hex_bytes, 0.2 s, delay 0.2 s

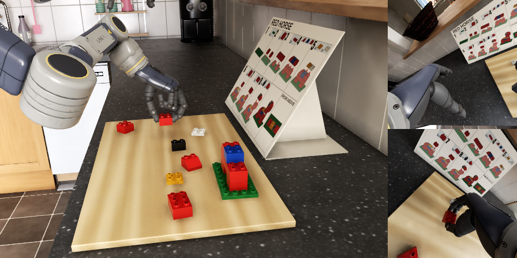R -81 294 842, 0 100 0, 99 0 10, 26, tips 15 26 124, 24 66 126, 7 67 125, -10 40 62, -21 39 56. L -178 35 1069, 0 100 0, -92 0 -39, 96, tips 15 12 123, 21 -106 124, 4 -106 125, -13 -107 122, -28 -104 102. Base. Camera 1253, -1 36 93, 100 3 0

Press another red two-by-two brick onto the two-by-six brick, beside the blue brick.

58E90076A80080380EE408008008008008008008008008008018087EB7FB7FF7F3805800800800800800000800800800800800800800800800800800800800800800800800800
